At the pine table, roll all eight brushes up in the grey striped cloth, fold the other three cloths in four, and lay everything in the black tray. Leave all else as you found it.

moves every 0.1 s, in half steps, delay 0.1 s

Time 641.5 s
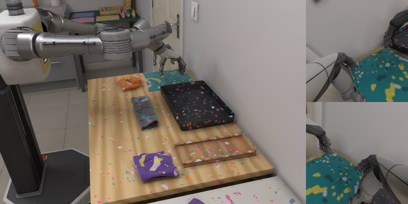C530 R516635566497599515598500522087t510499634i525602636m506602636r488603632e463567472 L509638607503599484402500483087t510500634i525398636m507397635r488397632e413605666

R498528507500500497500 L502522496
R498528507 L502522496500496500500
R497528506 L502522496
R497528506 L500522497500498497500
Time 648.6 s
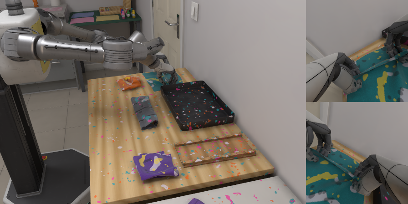C530 R510651568502599516597495522014t517541631i524570634m507573634r489572631e463576473 L504651604508599486403505478016t517461632i524430634m507427634r489429632e408615664

R492506497t499502500i500498500 Lt499496499i500503499m500503500r500503500
R492506497t499503499i500497499m500497500r500497500 L494504500t499496499
Rt499502499 L494504500t499496499i500502500
Rt499502500i500498500 Lt499497500i500502500m499502500r500502500
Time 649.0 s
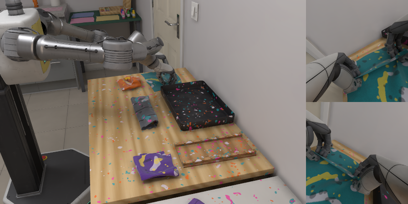C530 R509652567502599516597495522009t518544631i524567634m506570634r489569631e463576472 L503651604508599486403505478010t517458631i524433634m507429634r489431632e407616664

Rt499502500 Lt499498500r500502500
Rt499502499m500499500r500499500 Lt499498500i500502500m500502500r500503500
Rt499502500i500498500m500498501r500498500 Lt499499500m500502500r500503500
Rt499499501i500499500m500499501 Lt499502501i500500501r500503500
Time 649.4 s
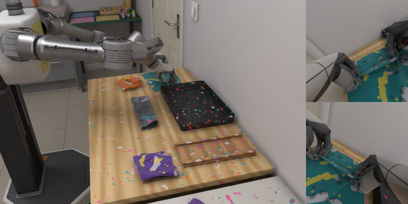C530 R509652567502599516597495522007t518544631i524566634m506569634r489568631e463576472 L503651604508599486403505478006t518455631i524435634m506431634r489433632e407616664

Rt499497501i500501500r500498500 Lt499504502i500499501r500503500
Rt499497501r500498500 Lt499505502i500498501
Rt499496501 Lt499504501r500503500
Ri500501501m500500501 Lm500501501
Rt499497501i500501501
Rt499497501i500501501 Lt499502501m500500501
Rt499497501i500501500m500501501
Rt499497501 Li500499500
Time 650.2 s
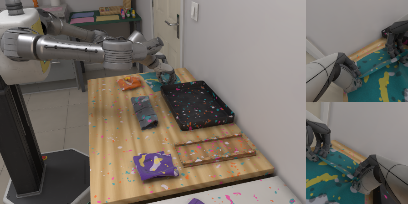C530 R509651567501599516597495522012t517540633i524568635m506568634r489565631e463576472 L503651604508599486403505478012t517461634i524434635m506432635r489436632e407616664

Lt499502500r500501500
Rt499496501
L496506498499500501500
L497504497497500506500t499504501i501498501m500499501r500497500
Ri500501500 L497502497494502508500t499506501m500498501r500493500
L496500496496502510500t499509500i500495500m500496500r500491500
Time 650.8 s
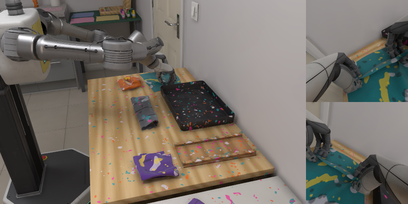C530 R509651567501599516597495522013t517539633i524569635m506568634r489565631e463576472 L502651604506599485403503478016t516464634i525432636m506432635r489436632e407615664

L494500497496500507500t499505500i500498500m500498501r500494500
L493500498496500504500t499505500i500496500m500494501r500494500
L492500500496500504500t500502500i500499500m500497501r500497500
R497506500500500500500 L492500500t499504500i500496500m500494500r500495500
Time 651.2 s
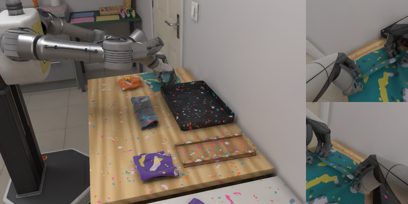C530 R509651567501599516597495522014t517539633i525570635m506568634r489565631e463576472 L501651603502598482402498478027t515471634i525428636m506428635r489427632e408614665

L493500498497500503500t500502500i500498500m500497500r500499500
L490500498t499504500i500495500m500494500r500496500
L490500498t500502500i500498500m500496501r500498500
L490500498499500501500t499505500i500495500m500494500r500495500
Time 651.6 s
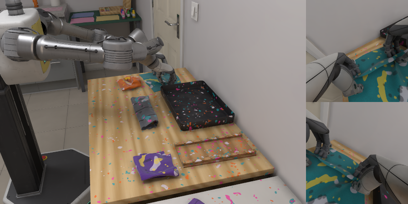C530 R509651567501599516597495522014t517539633i525570635m506568634r489565631e463576472 L500651603501598480402496478036t514475634i525423636m506421635r489423632e407615665

L492500500t500503500i500498500m500497500r500498500
L492500500499500501500t499505500i500495500m500495500r500495500
L493500498497500500500t500502500i500498500m500498501r500498500
L493500498t499505500i500495500m500495501r500494500
